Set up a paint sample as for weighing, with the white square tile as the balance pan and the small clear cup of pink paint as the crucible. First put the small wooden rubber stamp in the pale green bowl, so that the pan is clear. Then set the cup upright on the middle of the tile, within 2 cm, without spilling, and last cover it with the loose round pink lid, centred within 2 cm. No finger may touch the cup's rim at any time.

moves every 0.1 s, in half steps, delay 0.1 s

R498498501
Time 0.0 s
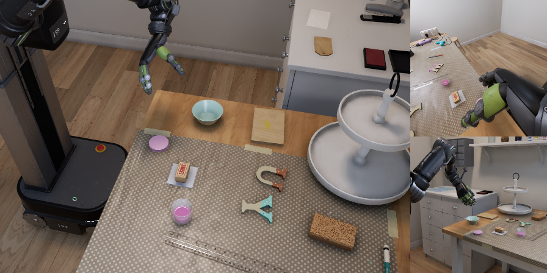C547 R476683471551569449417525451084t516498613i525600610m507602614r489602610l471598591e415612478

hold
Rr499492502l500498501
Rr498467499l501481506
Ri501500500r499447479l502457498
Rr500456457l503451476
Rr501479457l503468463
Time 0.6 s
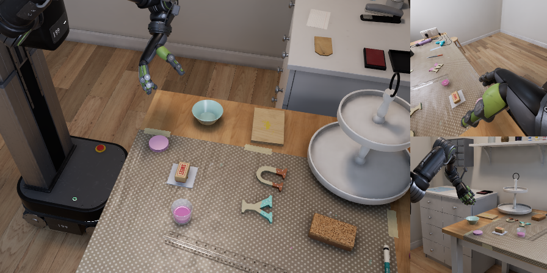C547 R476683471551569449417525451084t516498613i525600610m507602614r487567608l471576597e415612478

Rr501498474l501490472
Rl500501488
Rr500500497l500500495
R499500503e498494513
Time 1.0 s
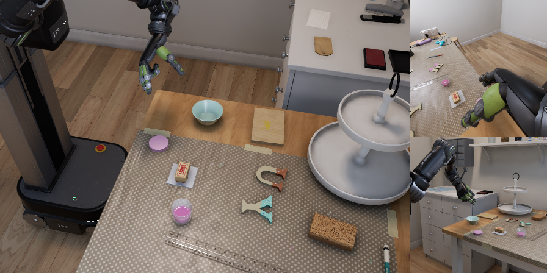C547 R476683471551569449417525451084t516498613i526600610m507602614r488546565l474544561e415612478

Rr500500499e494486531
Re490480547
Re487480555
R499498503503500498500t500506500i500495502m500494500
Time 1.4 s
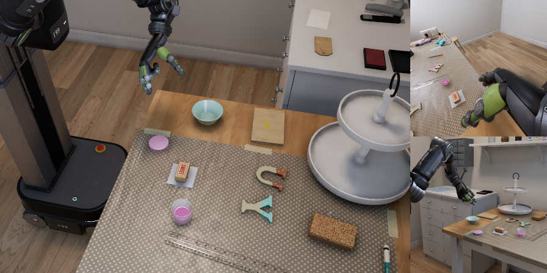C547 R476684471551569449417525451084t516498613i526600610m507602614r488546564l474544558e414610483

R500500504511502499500t500512500i500490503m500488500e491492509
R503504505523506496500t500511500i500490503m500488500
R504508507537512493500t500511500i500490502m500488500
R507514512552518487500t500503500i500499500m500498500
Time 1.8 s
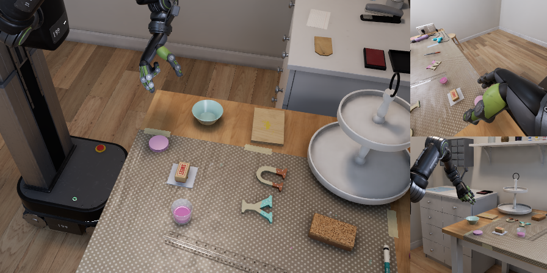C547 R476684471551572453416529454068t516508614i526592612m506592614r488546564l474544558e412608486

R509518516564524483500t501516499i499494501m500493500r500500498l500500498
R513520520569532480500t500502500i500499500m500497500r499500500l500501500
R514520522569536480500t500502500r500500501l500500501
R517522523565540477500t500503499i500498500m500497499r500500501l500500501
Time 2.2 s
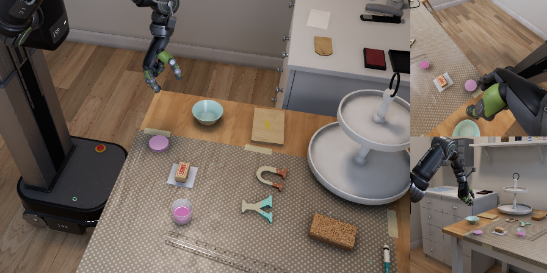C547 R478687475554580475416551483050t517519613i526586613m506584614r488546563l474544557e409609473

R519522522563544477500t500499500m501500500
R522522520560548476500m500501500
R525522516558552477500
R527522512556554478500
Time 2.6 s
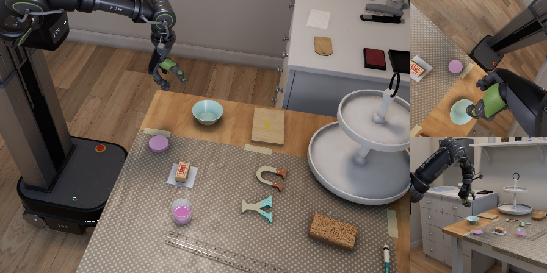C547 R482692479561579492426561530049t516517613i525581614m507584614r488546564l474544558e406614460

R529522507552558478500
R531522503547560478500
R533522498545562477500
R533520493541564479500
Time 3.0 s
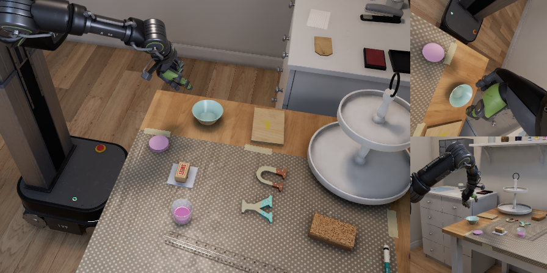C547 R488696480570571493455551573050t516516613i525581614m506584614r488546564l474544558e402620450

R532522487539568480500
R530522481536570482500
R529522475533570482500
R529520470530572483500
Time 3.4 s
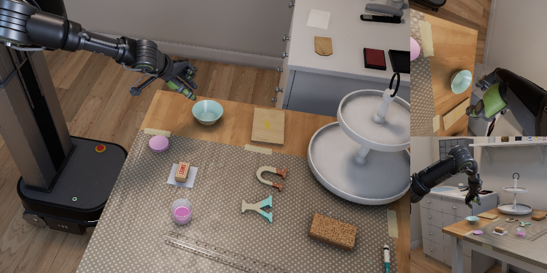C547 R495700477573566479499531595050t516516613i525581614m506584614r488546564l474544558e400624446

R526520465526574485500
R523518462523576487500
R518514458521576488500e538472557
R513514454517578490500e543474565
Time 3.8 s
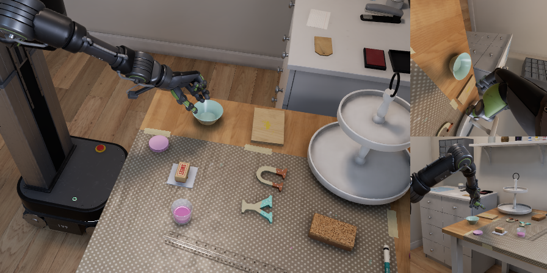C547 R500704470563565458547511588050t516516613i525581614m506584614r488546564l474544558e403621450

R509516449516580491500
R503518448510580494500
R499520448509580495500
R494520448505580497500e551504591
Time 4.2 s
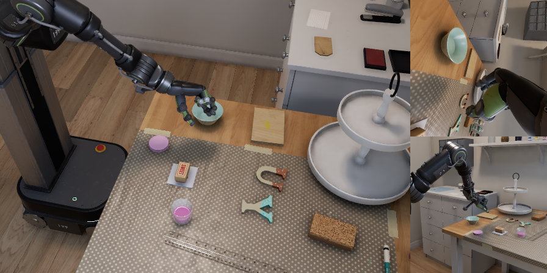C547 R502707459539568438585499553050t516516613i525581614m506584614r488546564l474544558e412617463

R488520449503580501500e547518581
R485518456499574503500e540524564
R483516466498564505500
R485512476498548505500
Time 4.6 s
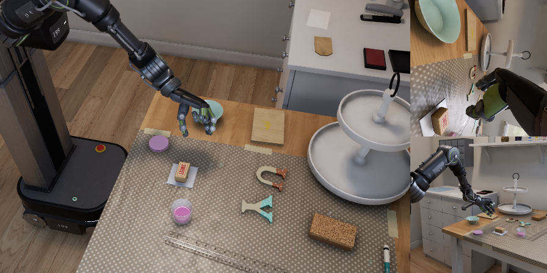C547 R499712449505570429600497504050t516516613i525581614m506584614r488546564l474544558e421619478

R489508488497532504500
R494504497498516501500
R496500500
R498498501500502500500
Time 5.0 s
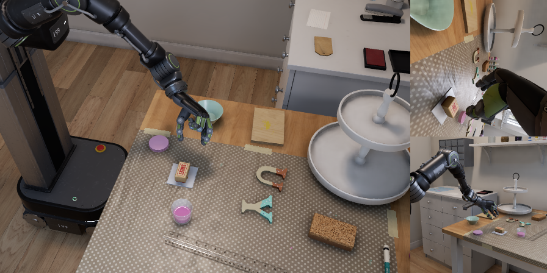C547 R496714445485570430598500479050t516516613i525581614m506584614r488546564l474544558e424623481

hold
R499498503
R498500501
R494508494
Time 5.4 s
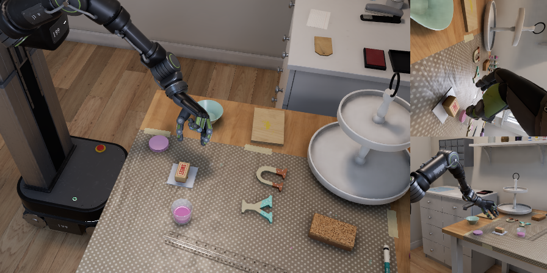C547 R496714445484570430598500478050t516516613i525581614m506584614r488546564l474544558e424624480

R489518483500498500500
R483536470
R478548460500496500500
R477554455
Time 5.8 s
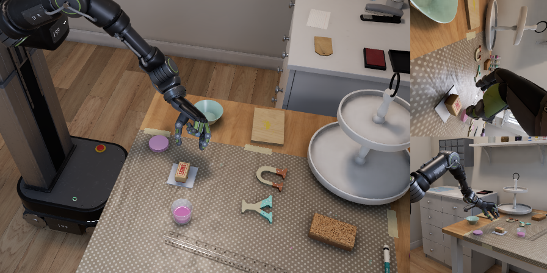C547 R495717442485570430598500479050t516516613i525581614m506584614r488546564l474544558e425625479

R478552457
R483542466
R489534476500498500500
R493524483
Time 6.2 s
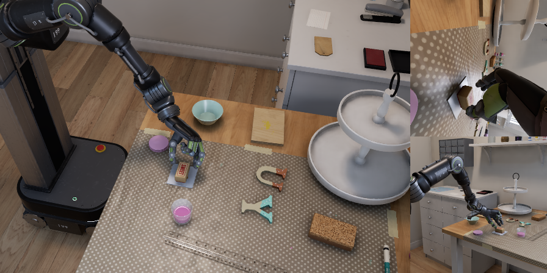C547 R491728434485570430598500480050t516516613i525581614m506584614r488546564l474544558e427631476

R495520487
hold
hold
hold
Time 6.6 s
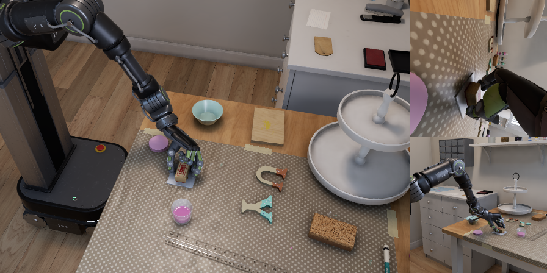C547 R490732431486570430598500481050t516516613i525581614m506584614r488546564l474544558e428634474

Rt500504500i500495500m500497500
Rt500509500i500490500m500491500
Rt500512500i500494500m500488500
Rt500512500i501495500m500488500
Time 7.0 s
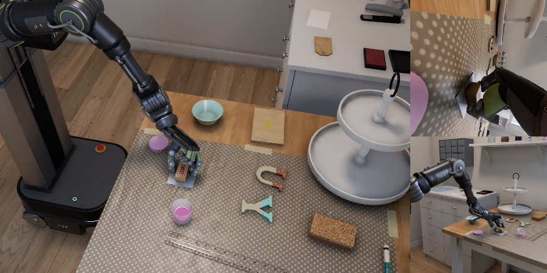C547 R490732431486570430598500481038t516522614i525572614m506579614r488546564l474544558e428634474

Rt500503499i500497500m501500500
Rt501504498i500495499m500501499r500500498l500500498
Rt501506498i499494499
Rt501509498i499493499m500497499r500500498l501500498
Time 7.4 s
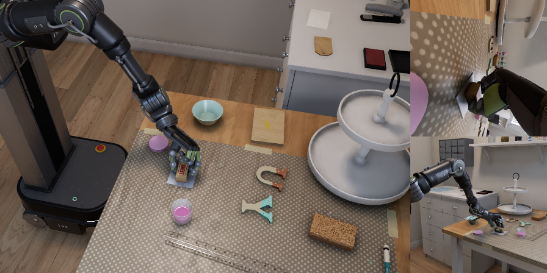C547 R490732431486570430598500481030t516525613i526570614m507574614r488546563l474544557e428634474

Rr500500498l501500498
Rr500500498
Rm500499500r500500498l500500498
Rt502508498r500500498l500500498
hold
Rr500500498l500500498
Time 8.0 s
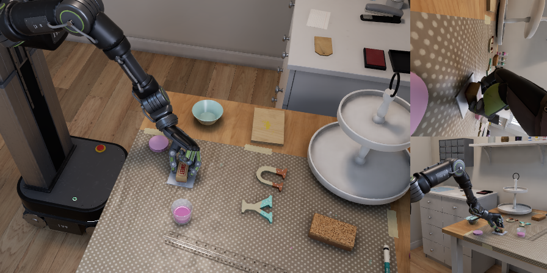C547 R490732431486570430598500481029t516526613i525570614m507572613r488546559l475544554e428634474

R497496504
hold
Rt502508499r500500498l500501499
hold
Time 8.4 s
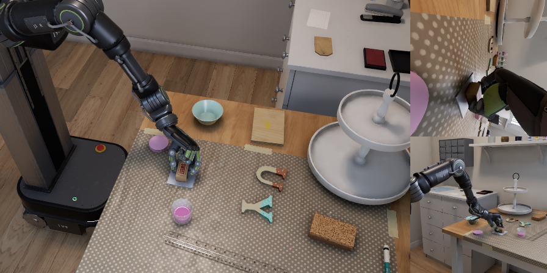C547 R490732431486570430598500481029t516526613i525570614m507572613r488546557l475544552e428633474

hold
R499494503
R498482505
R501466511
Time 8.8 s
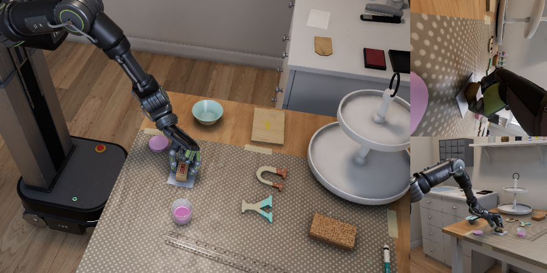C547 R490731431486570430598500481029t516526613i525570614m507572613r488546556l474545551e428633474

R508448530500496500500
R513440552500490500500
R520450581498482501500
R524468601498478501500
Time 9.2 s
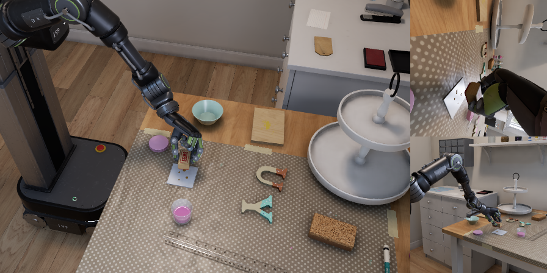C547 R492722437489570429599500485029t516526613i525570614m507572613r488546556l474545551e425627477

R528484612500474500500
R531486613500472500500
R531488613500472500500
R531486613500472500500
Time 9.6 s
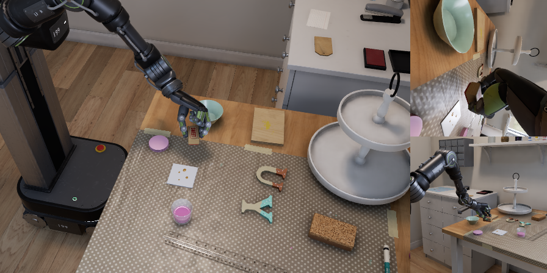C547 R498719458501569428600500502029t516526613i525570614m507572613r488546556l474545551e425623484

R530488612500474500500
R527490606500476500500
R525496594500482500500t503508498r500501499
R521502580502488499500e509516511
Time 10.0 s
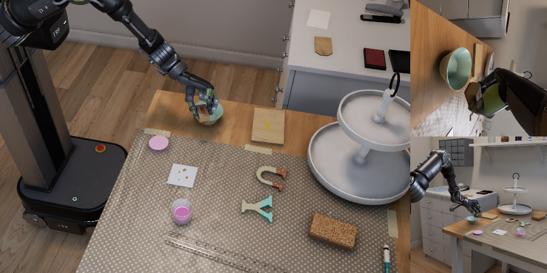C547 R504717478513569429598501518029t516526613i525570614m507572613r488546556l474545551e425623492

R515504560e512522493
R512504542e510518492
R505502522e506512499
hold
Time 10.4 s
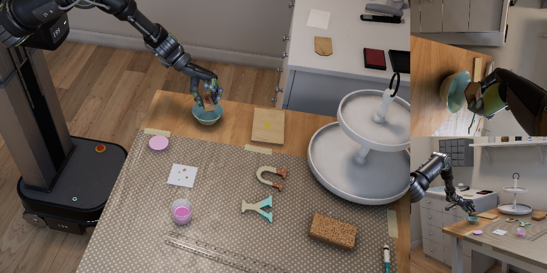C547 R507718489516570430598500522029t517526613i525570614m507572613r488547555l474545551e427626493

R499498503
hold
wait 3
R497498499
hold
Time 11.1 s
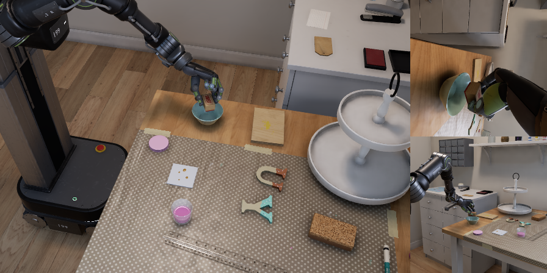C547 R508718490516570430598500522029t517526613i525570614m507572613r488547555l474545551e427627493

Rt501508498r500501500
hold
hold
R498508501
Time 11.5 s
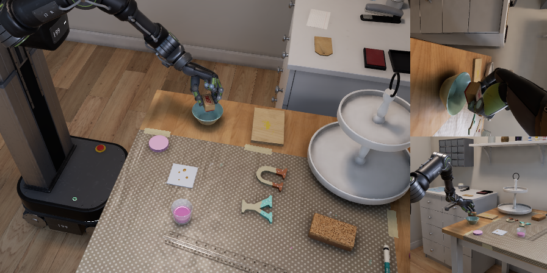C547 R507718489516570430598500522029t517526613i525570614m507572613r488548555l474545551e427627493

R498520501
R498536501
R500544500
R498542501
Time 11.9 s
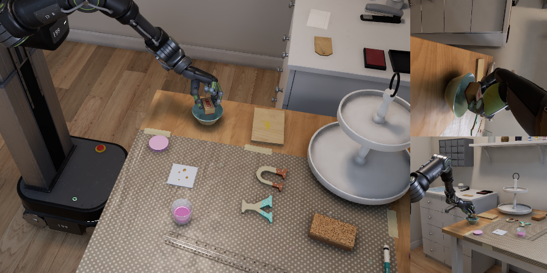C547 R507723489515570430598500522029t517526613i525570614m507572613r488548555l474545551e428629494

R498534501e512530493
R498524501e510524485
R498518501t500506499i500495499e509522483
Rt500502500i500498500e505512493
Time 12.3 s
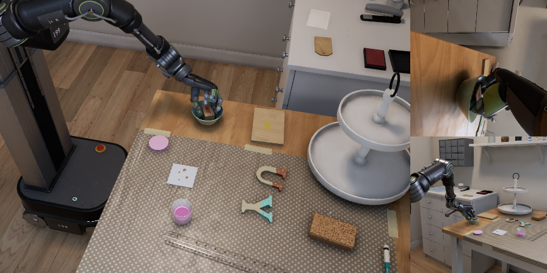C547 R507729489516570430598500522029t517526613i525570614m507572613r488548555l474545551e431635493

Rt500499500i500501500m500501500
R498498501t501499500i500501500m500502500
Rt501498500i500502500m500503500
Rm500502500
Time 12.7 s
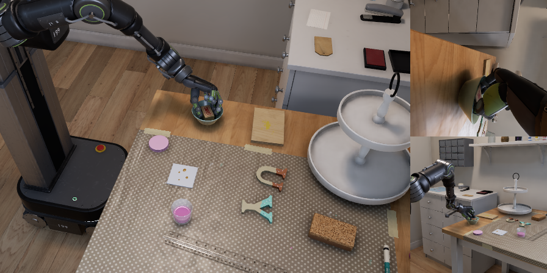C547 R507730489516570430598500522032t517524613i526570614m507573613r488548555l474545551e431636492

Ri500503500
Ri500504500
hold
Ri500505500
hold
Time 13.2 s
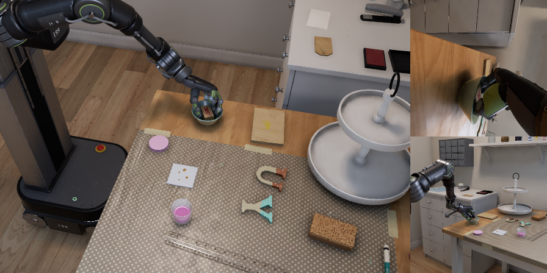C547 R507730489516570430598500522034t517523613i525571614m507575613r488548555l474545551e431636492

Ri500505500
Ri500505500
hold
Ri501502500
